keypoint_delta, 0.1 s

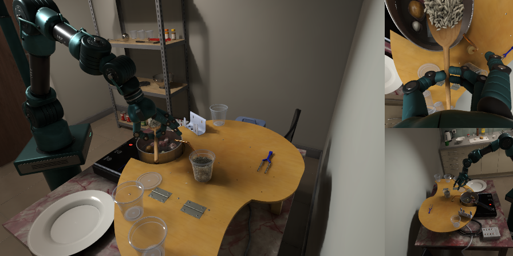R -143 397 681, 32 95 2, 93 -32 17, 4, tips 0 -15 129, 35 78 145, 12 7 131, -12 7 131, -35 78 145. Camera 634, -2 48 88, 100 5 0

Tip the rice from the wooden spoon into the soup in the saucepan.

R498496519510494464501497464t500515490i500500500m500486489r500486490l500500500
